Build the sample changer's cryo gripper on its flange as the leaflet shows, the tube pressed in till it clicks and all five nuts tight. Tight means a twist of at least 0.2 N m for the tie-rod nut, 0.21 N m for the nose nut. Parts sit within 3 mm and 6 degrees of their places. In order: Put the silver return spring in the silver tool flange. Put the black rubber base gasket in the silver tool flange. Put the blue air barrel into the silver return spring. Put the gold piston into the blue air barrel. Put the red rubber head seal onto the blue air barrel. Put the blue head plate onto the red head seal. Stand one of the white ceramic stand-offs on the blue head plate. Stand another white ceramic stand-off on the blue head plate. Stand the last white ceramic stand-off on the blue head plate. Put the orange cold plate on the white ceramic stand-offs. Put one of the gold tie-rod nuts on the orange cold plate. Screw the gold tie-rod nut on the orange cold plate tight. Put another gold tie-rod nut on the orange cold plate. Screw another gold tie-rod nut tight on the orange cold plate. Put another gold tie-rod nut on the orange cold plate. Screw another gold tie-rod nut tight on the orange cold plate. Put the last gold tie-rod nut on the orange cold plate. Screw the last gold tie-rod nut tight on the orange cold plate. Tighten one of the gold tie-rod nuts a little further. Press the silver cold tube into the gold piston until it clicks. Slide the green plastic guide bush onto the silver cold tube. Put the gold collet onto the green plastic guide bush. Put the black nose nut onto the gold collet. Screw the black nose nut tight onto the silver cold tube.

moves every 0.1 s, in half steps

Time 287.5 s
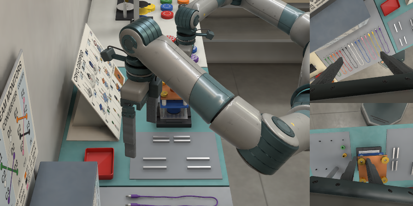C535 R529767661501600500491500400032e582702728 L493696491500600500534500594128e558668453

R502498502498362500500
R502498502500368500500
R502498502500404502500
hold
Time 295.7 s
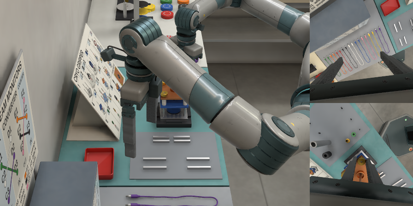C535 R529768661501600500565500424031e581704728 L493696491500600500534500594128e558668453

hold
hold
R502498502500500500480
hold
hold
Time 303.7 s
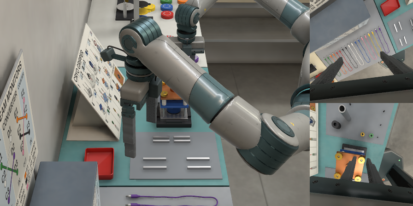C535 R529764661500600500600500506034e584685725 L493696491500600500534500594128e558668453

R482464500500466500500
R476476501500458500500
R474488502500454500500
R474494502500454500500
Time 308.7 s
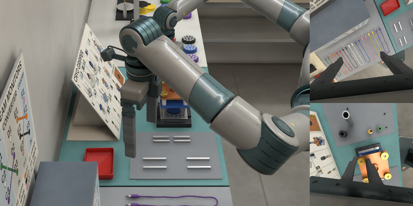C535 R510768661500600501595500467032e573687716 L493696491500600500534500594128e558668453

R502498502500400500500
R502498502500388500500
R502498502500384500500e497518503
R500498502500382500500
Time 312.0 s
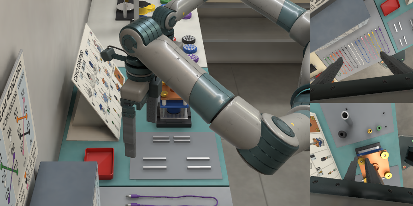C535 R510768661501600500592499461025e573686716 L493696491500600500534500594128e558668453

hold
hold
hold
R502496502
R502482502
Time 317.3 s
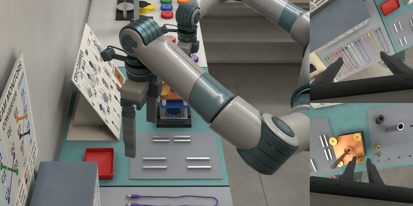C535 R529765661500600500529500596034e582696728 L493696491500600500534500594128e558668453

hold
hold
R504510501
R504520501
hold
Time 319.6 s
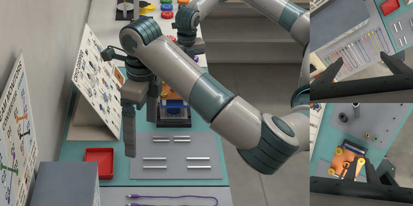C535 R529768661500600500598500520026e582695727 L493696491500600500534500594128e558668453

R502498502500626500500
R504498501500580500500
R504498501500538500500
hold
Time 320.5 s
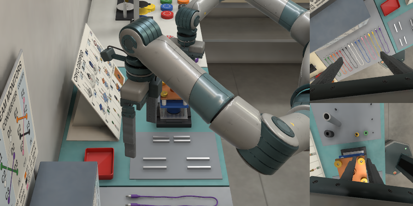C535 R529768661500600500597500475034e583693727 L493696491500600500534500594128e559668453

R502498502
hold
R502496500
R502482500
R502460502
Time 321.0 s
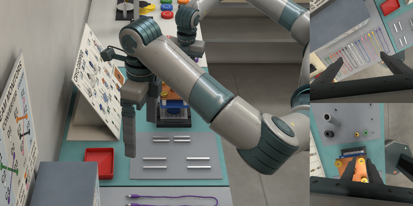C535 R529767661500600500597500474034e583692727 L493696491500600500534500594128e558668453

R502426502
R502398502
R502376500500498500500
R504368499500494500500
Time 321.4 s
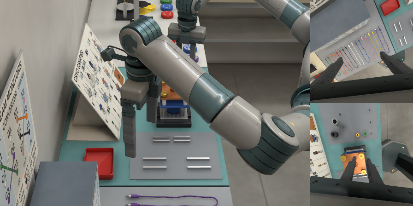C535 R529753661500600500597500474034e584685726 L493696491500600500534500594128e558667453

R503382493500482500500e506438478
R504402489500470500500
R503432485500460500500
R502456483500454500500
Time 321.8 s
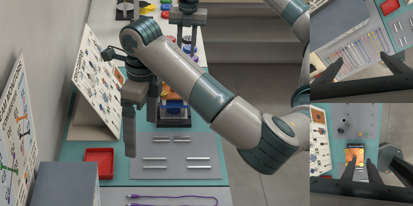C535 R529735659500600500600500491034e586676723 L493696491500600500534500594128e558667453

R502476483502450500500
R502486481500450500500
R504492481500450500500
R504496481500450500500
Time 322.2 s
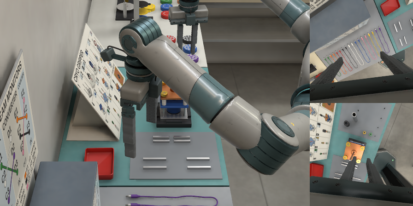C535 R529733656500600500598500519034e583676721 L493696491500600500534500594128e558667453

R504498481500450500500
R502500481500450500500
R502498483500450500500
R502498483500450500500
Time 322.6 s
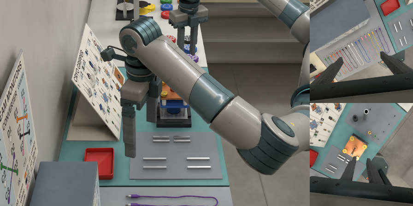C535 R529733653500600501589500546034e581678720 L493696491500600500534500594128e558667453

R504498483500450500500
R504498481500450500500
R502498481500452500500
R502498481500452500500
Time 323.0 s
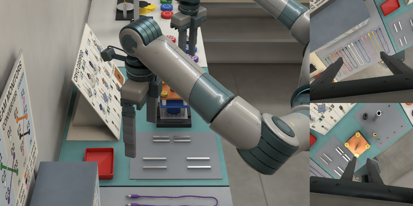C535 R529733650500600501572499569034e578679718 L493696491500600500534500594128e558667453

R502498481498452500500
R504498481498450500500
R504500483500450500500
R502502483500450500500
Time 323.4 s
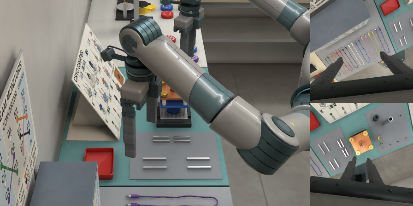C535 R530733646500600500550500587034e576681716 L493696491500600500534500594128e558667453

R502506481500450500500
R502512481500452500500
R502522483500454500500
R503530485498460500500
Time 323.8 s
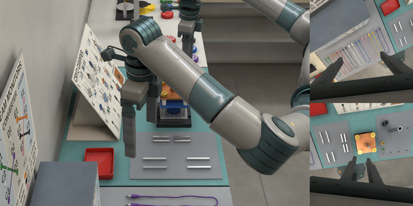C535 R529735643500600501525499597034e573684714 L493696491500600500534500594128e558667453

R504536489498468500500
R505538493498478502500
R503540495500486502500
R503538497500492500500
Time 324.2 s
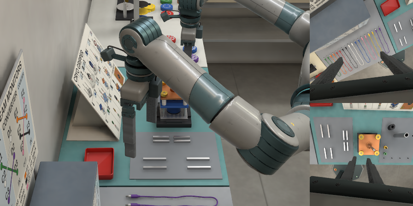C535 R530742642499600500512500599034e572688715 L493696491500600500534500594128e558667453

R502540500500496500500
R502540502
R502540502e499518504
R502540502e499518504
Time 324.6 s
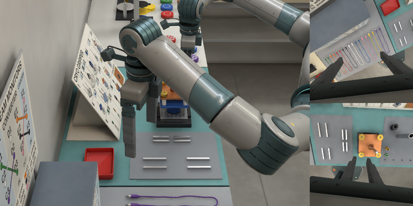C535 R529749642500600500511500599034e571692715 L493696491500600500534500594128e558667453

R504540501
R504538501
R502540502
R502540502
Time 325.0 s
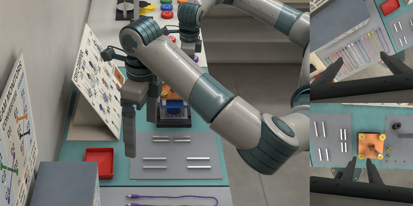C535 R530755642500600500511500599034e571695716 L493696491500600500534500594128e558667453

R502540502
R502538500
R504538499
R504538499
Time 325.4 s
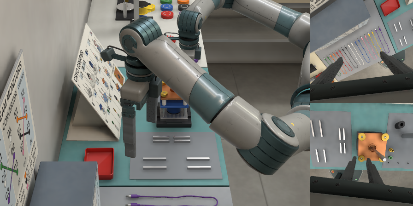C535 R530762642500600500511500599034e570700716 L493696491500600500534500594128e558667453

R502528502
hold
hold
hold
hold
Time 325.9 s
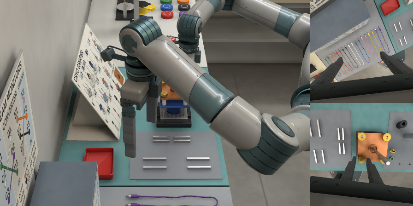C535 R530765642500600500511500599034e570702717 L493696491500600500534500594128e558667453

R502508502
R502518502
R502518502
hold
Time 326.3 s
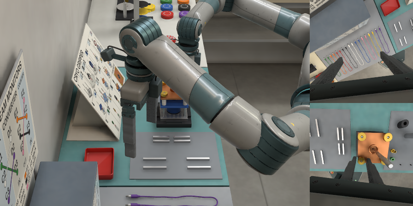C535 R530767642500600500511500599034e570703717 L493696491500600500534500594128e558667453

hold
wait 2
R504500501500500500492
hold
R502498502500500500492
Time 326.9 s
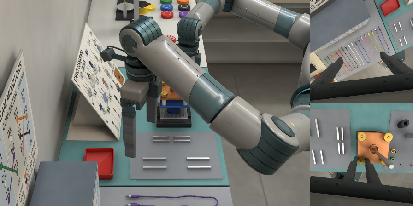C535 R530768642500600500511500599026e570704717 L493696491500600500534500594128e558667453

R502498500
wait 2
R502498502500516500492
R502498502500546500500
R502498502500584500500
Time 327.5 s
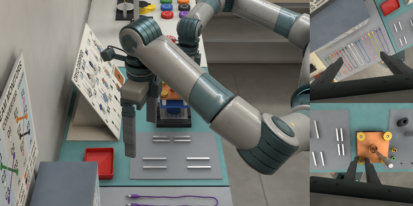C535 R530768642500600500518500598025e570704717 L493696491500600500534500594128e558667453

R502498502500616500500
R502498502500634500500
R502498502500642500500e499482494
R502498502500648500500
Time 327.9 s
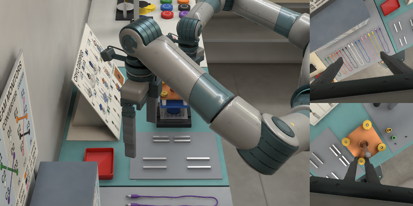C535 R530768642500600500576500565023e570702717 L493696491500600500534500594128e558667453

R502498502500650500500
R502498502500626500500
R502498502500582500500
hold
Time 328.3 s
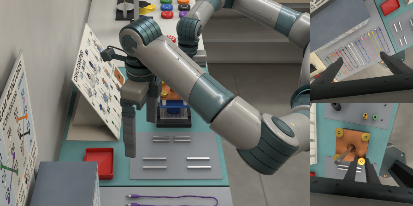C535 R529768642500600500600500499024e570699716 L493696491500600500534500594128e558668453

hold
hold
R504498501500502500492
R504498501500502500511
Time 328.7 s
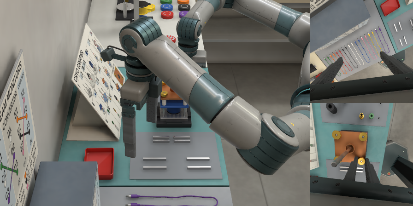C535 R530768642500600500600500493023e570699716 L493696491500600500534500594128e558667453

hold
hold
hold
R502496502
R502482502
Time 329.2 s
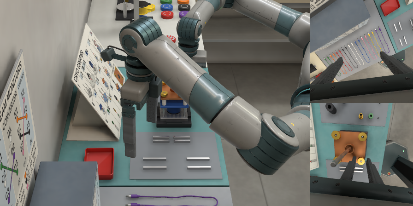C535 R530768642500600500600500493034e570699716 L493696491500600500534500594128e558668453

R502462500
R502428500
R502400500
R502376502
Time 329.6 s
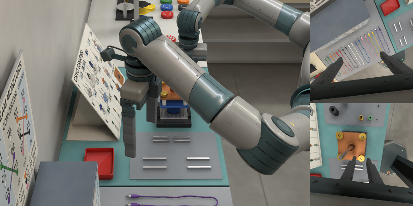C535 R530758642500600500600500492034e571694716 L493696491500600500534500594128e558668453

R502366502
R501364506500498500500e515418483
R501372512500496500503e524404480
R494400528500490500500e529424492
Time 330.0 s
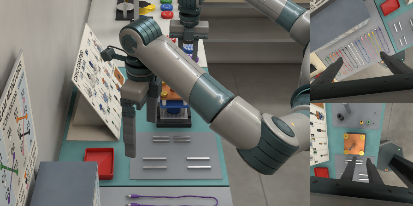C535 R529737642500600500600500493037e574680714 L493696491500600500534500594128e558667453

R484436549500482500500e526460507
R475486573500474500500
R467524593500466500500
R462556607500462500500
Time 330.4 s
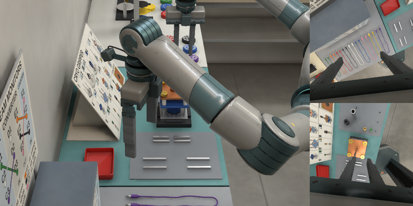C535 R525731652500600500600500506037e579678717 L493696491500600500534500594128e558667453

R460568609500460500500
R461574611502460502500
R461574611502460502500
R461576611502460502500
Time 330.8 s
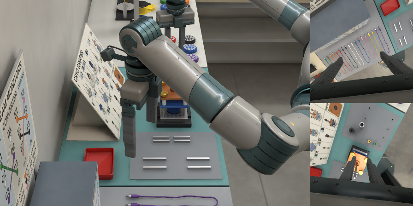C535 R518742670501600500596499529037e582688725 L493696491500600500534500594128e558667453

R459576611500460502500
R459576611500460502500
R460576609500460502500
R464576600500464502500
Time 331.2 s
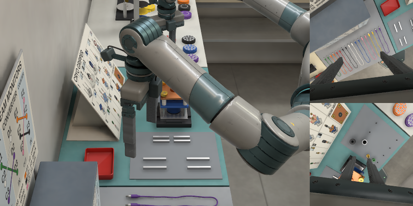C535 R511755688501600500587500550037e584698729 L493696491500600500534500594128e559668452

R471576584500470502500
R481568555502480502500
R492556530
R498534511
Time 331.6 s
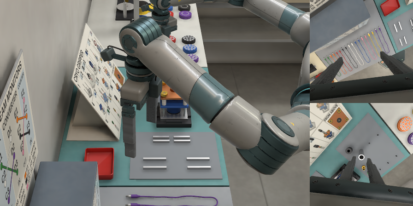C535 R507767698501600500579499561037e585705731 L493696491500600500534500594128e559668452

R501516504
hold
hold
hold
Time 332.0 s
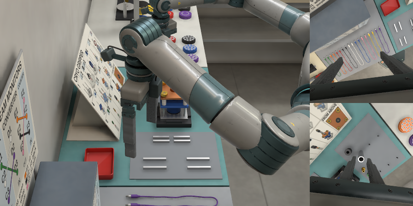C535 R506769699500600501579499561037e585706731 L493696491500600500534500594128e559668452

R502512500
R502528500
R502554502
R502574502498500500500
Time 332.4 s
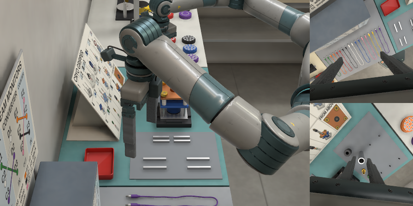C535 R506775699500600501579499561037e585708731 L493696491500600500534500594128e559668452

R502588502e498542500
R502590502e496542499
R502578502
R502562500
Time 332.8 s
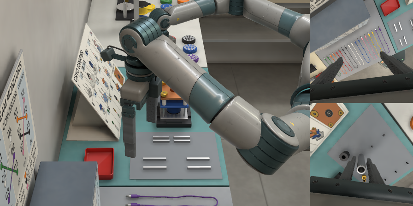C535 R506789699500600500579500561037e585714732 L493696491500600500534500594128e559668453

R502546500
R504534499
R502520502
hold
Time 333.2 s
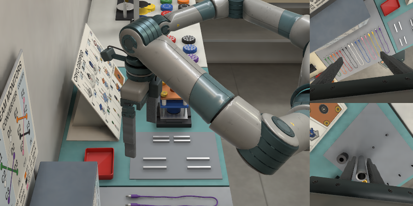C535 R506794699500600500579500561037e585718731 L493696491500600500534500594128e559668452

hold
hold
R502498500500500500475
hold
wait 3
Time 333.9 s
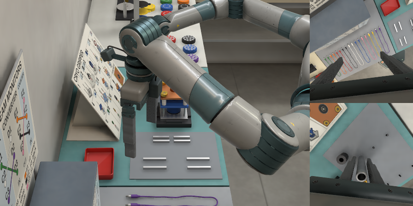C535 R506795699500600500579500561032e584718731 L493696491500600500534500594128e559668452

hold
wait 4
R504482501
R504462501
R503428497
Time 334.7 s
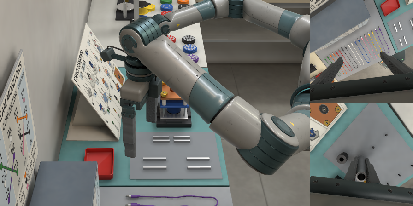C535 R506794699500600500579500561023e585717732 L493696491500600500534500594128e559668452

R505402493
R507382478
R512376461500498500500
R517380439
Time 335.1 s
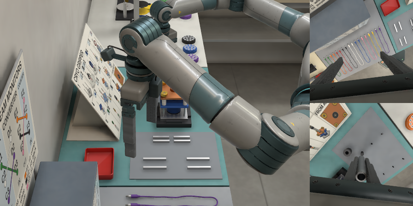C535 R507779697500600500579500561023e585709732 L493696491500600500534500594128e559668452

R523386425500496500500
R526392414e480438476
R528396412
R528398410500498498500
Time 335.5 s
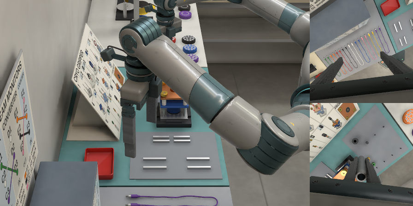C535 R511758683499600500578500563023e583699728 L493696491500600500534500594128e559667452

R530400410500496498500
R527400408
R527400408
R528400410500498500500
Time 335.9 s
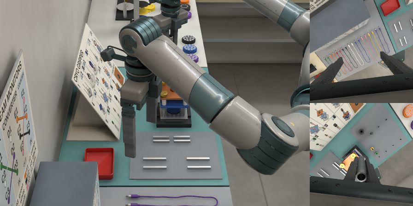C535 R515742668500600501577500564023e579689722 L493696491500600500534500594128e559667452

R528404412
R525418425500498500500
R519438438e490446461
R513468458498498498500e496456472
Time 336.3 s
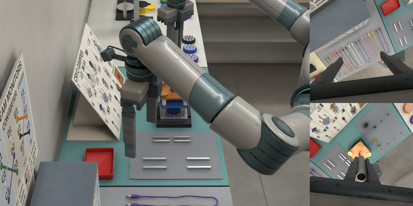C535 R519728655500600501576499565023e575680715 L493696491500600500534500594128e558667453

R509494476e501470484
Re501486494
R505506497
hold
